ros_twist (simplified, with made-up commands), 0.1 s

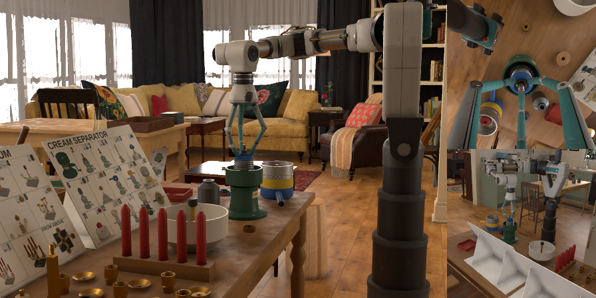R 452 -102 191, 0 0 -100, 99 -10 0, 30, tips 0 -22 199, 19 11 199, -18 11 199. Base. Camera 63 1535 457, 26 -95 -15, -96 -26 -1

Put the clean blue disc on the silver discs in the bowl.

twist: {linear: {x: 0.000, y: 0.000, z: 0.000}, angular: {x: 0.00, y: 0.00, z: 0.00}}
gripper: {position: 0.028}
thumb: {thumb_x: 0.000, thumb_y: -0.031, thumb_z: 0.006}
index: {index_x: 0.046, index_y: 0.025, index_z: 0.010}
middle: {middle_x: -0.041, middle_y: 0.025, middle_z: 0.010}
cmd_vel: {linear: {x: 0.000, y: 0.000}, angular: {z: 0.00}}
